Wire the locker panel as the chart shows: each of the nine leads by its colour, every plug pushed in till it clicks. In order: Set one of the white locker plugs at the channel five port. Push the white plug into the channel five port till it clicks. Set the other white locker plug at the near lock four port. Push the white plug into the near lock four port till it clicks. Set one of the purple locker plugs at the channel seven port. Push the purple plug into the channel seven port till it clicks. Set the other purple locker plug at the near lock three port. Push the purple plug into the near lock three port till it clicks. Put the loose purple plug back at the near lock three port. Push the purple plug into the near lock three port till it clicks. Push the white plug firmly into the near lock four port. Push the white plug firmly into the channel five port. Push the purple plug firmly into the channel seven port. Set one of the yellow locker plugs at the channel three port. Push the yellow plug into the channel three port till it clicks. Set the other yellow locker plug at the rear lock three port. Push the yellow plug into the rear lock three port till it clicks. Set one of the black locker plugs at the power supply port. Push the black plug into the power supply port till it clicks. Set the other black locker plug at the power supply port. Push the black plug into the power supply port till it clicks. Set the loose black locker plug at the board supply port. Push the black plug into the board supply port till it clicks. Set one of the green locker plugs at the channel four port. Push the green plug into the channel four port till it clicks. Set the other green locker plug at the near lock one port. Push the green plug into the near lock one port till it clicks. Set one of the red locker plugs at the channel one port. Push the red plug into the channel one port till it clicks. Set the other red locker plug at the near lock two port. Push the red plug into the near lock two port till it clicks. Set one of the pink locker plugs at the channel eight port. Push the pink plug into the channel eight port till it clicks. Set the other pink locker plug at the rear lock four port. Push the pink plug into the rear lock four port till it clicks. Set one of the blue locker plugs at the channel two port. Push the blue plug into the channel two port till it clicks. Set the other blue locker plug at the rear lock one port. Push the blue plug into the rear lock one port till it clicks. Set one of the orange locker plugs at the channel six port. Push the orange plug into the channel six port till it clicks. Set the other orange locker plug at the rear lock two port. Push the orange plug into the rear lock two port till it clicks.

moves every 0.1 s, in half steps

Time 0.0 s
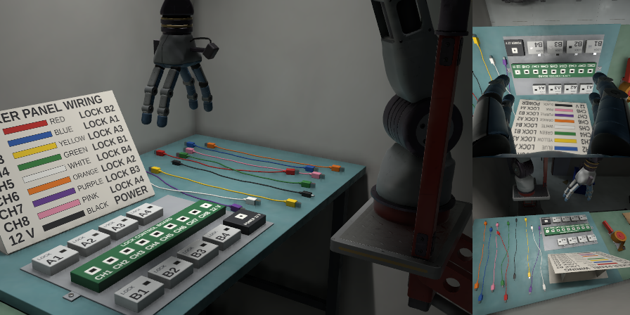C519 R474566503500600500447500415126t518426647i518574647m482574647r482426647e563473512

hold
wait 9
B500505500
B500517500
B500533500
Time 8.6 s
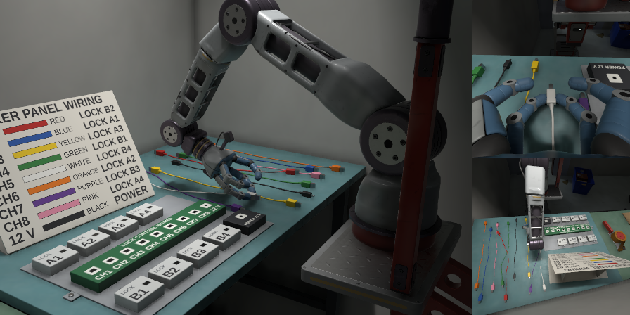C519 R513629563576550459453500412047t518469631i518532630m482513645r482486645e510524550

R505408447519516505500
R507402432527522508500
R507408422534526509500
R506414414538530509500
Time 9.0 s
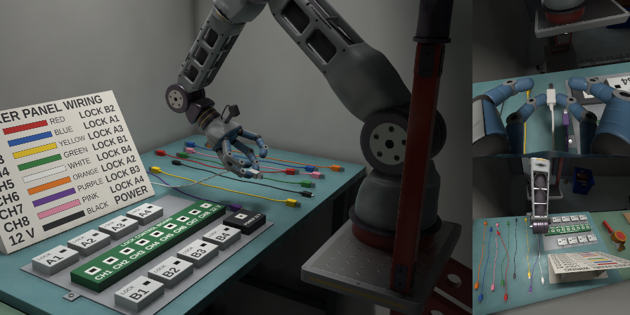C519 R514609550567562460440514421047t518469631i518532630m482513645r482486645e521499536

R503418409540532511500
R501424405542536512500
R498428401544538514500
R494434400546538514500
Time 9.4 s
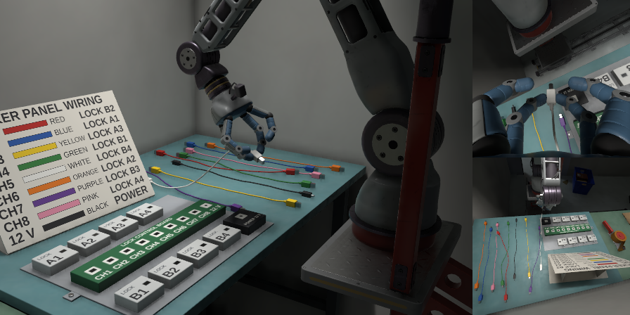C519 R514593529551579468421529446047t518469631i518532630m482513645r482486645e540478513

R488438397548540513500
R474450397548540513500
R458466401546540514500
R434496416546540514500
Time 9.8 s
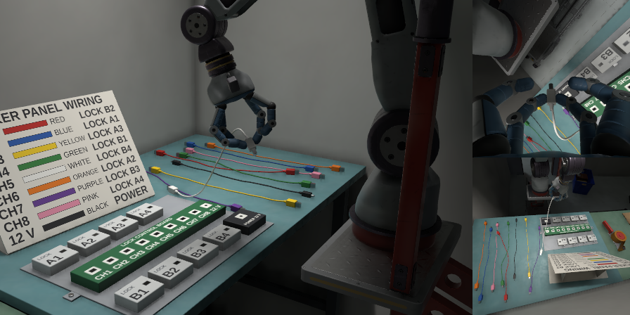C519 R508583508536592487407534484047t518469631i518532630m482513645r482486645e559470494

R415522437546538514500
R402548463544536514500
R401562486542536514500
R399572500542534512500
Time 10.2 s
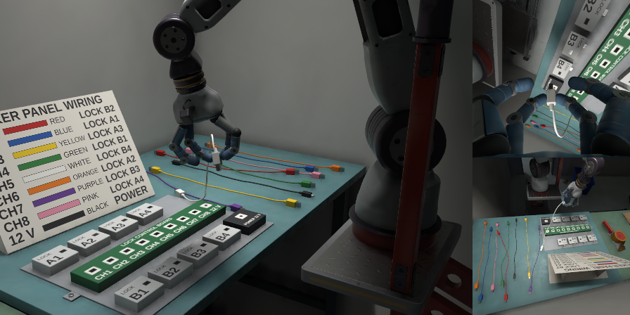C519 R489592500527596511405524520047t518469631i518532630m482513645r482486645e546473490

R400572506540532513500
R400574510538528513500
R405576513534526511500
R413584512530522510500
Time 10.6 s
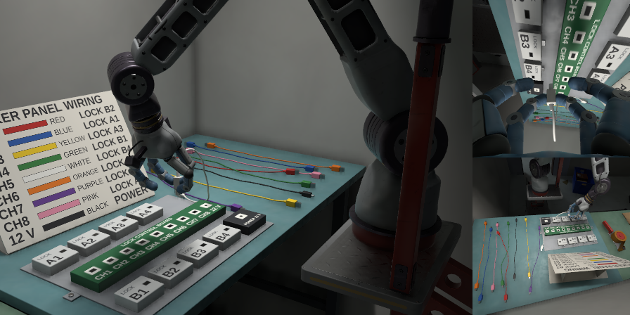C519 R468607502524592532411508546047t518469631i518532630m482513645r482486645e522485485

R425590512523518507500
R451582509515510504500
R477566505
R492536501
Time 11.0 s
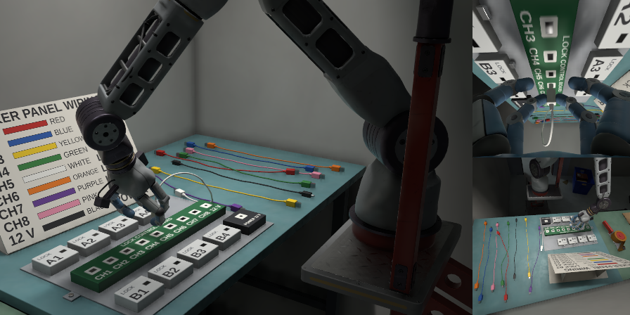C519 R457623503525588540416499554047t518469631i518532630m482513645r482486645e506498483

R498514502
hold
hold
hold
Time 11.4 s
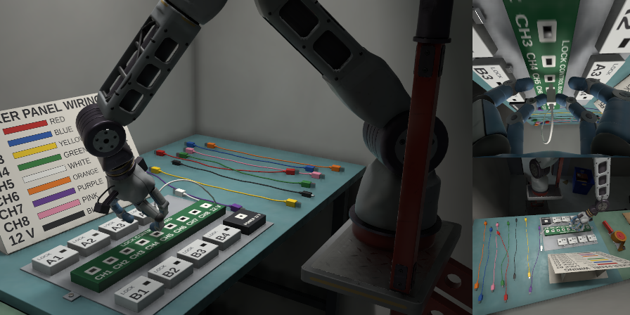C519 R457625504525588540415499553047t518469631i518532630m482513645r482486645e505499483

hold
hold
hold
hold
Rm500487494
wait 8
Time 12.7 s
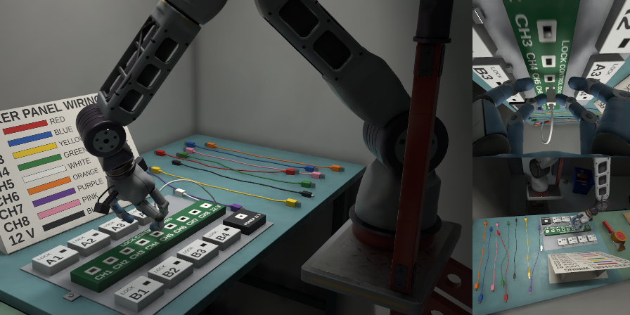C519 R457625504525588540415499553047t518469631i518532630m482513645r482486645e505499483

R502506500504500497500
R502512500507500495500
R502518498
R502518500502502498500
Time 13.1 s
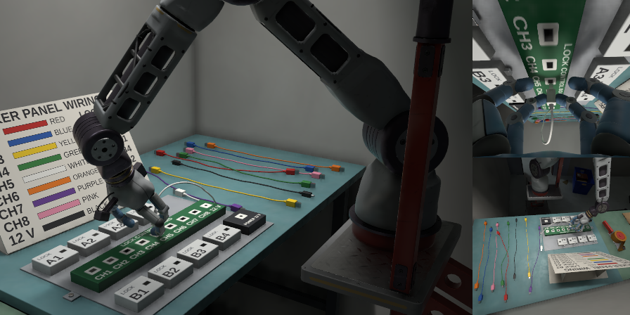C519 R457628503527586543415499553047t518469631i518532630m482513645r482486645e503501482

R502518500
R500520500
R500520502
R501518504
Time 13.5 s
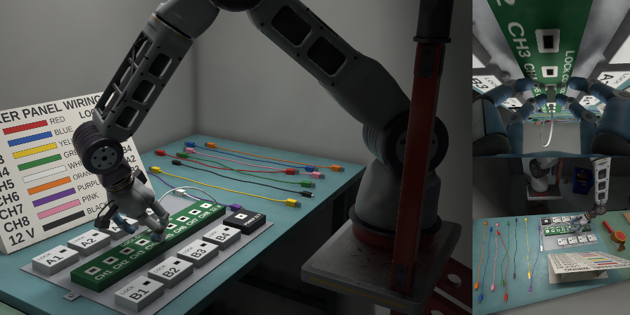C519 R458631504527586543416500554047t518469631i518532630m482513644r482486645e500504482

R502514502
hold
hold
hold
Rm500506499r500493499
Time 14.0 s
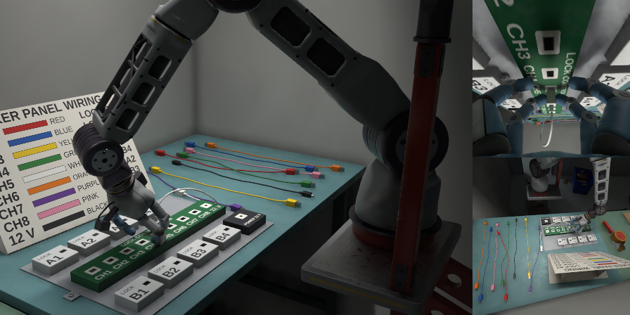C519 R458632504528586543416500554047t518469631i518532630m482513644r482486644e500505481

Rr500494499
Rm500506498r500494498
Rm500508500r500494500
Rm500504502r500498502
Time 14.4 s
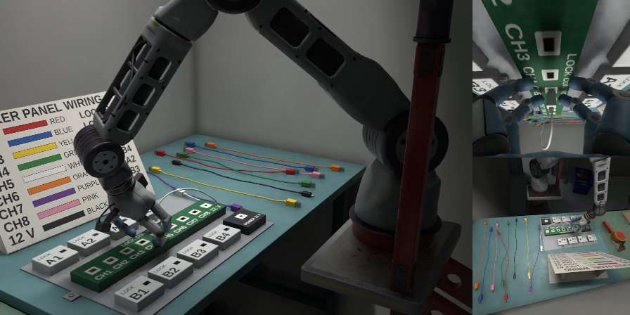C519 R458633504527586543416500554047t518469631i518532630m482520642r482479643e500505482

Rm500500502r500501502
Rm500497502r500503502
Rm500498502r500502502
hold
hold
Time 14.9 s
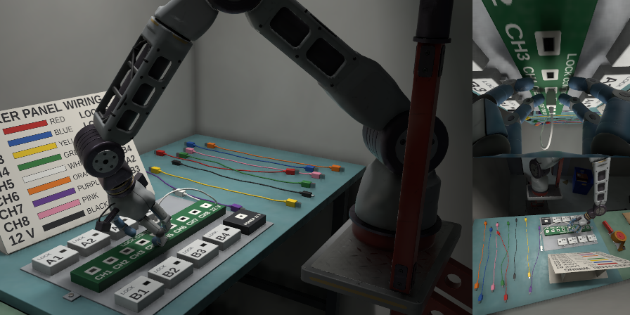C519 R458633504527586543416500554047t518469631i518532630m482520646r482480646e500505482

R500474502m500500501
R503452504
R502462502
R500488502
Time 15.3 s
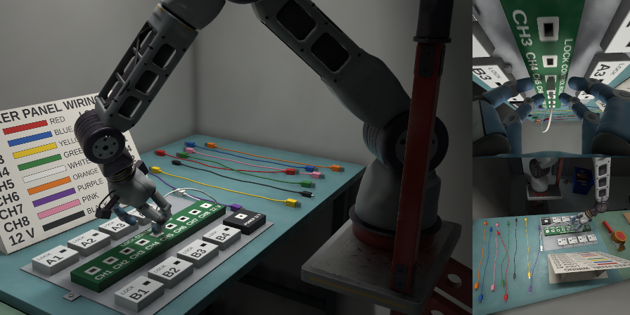C519 R458626504527586543416500554047t518469631i518532630m482520647r482480647e503501482

R500498500
hold
hold
hold
Rm500492500r500508500
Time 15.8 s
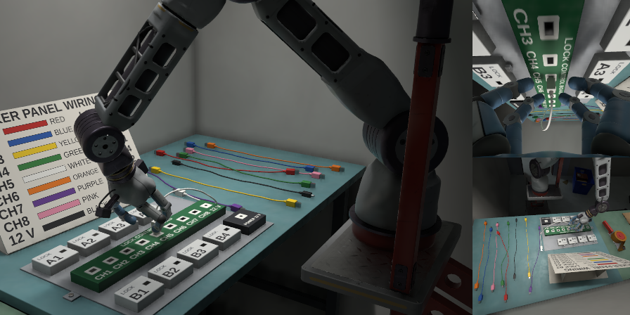C519 R458626504527586543416500554047t518469631i518532630m482520647r482481647e503501482

hold
Rm500492500r500508500
Rm500491499r500509499
hold
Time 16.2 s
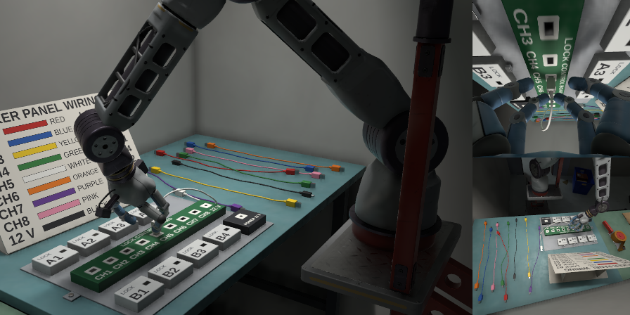C519 R458626504527586543416500554047t518469631i518532630m482510647r482491646e503501482

Rm500495499
Rm500496498r500504498
Rm500493497r500506497
Rm500491496r500509496
Rm500489495r500510495
